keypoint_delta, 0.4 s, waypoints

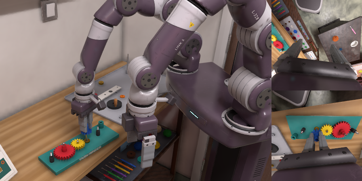R -155 655 888, 0 100 1, -52 1 -86, 18. L 33 510 599, 0 100 0, 36 0 -93, 94. Base. Camera 743, 2 48 87, 100 -5 0

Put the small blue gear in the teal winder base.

R500510501491500484509500515 L500500500501500500500500500 B500500500
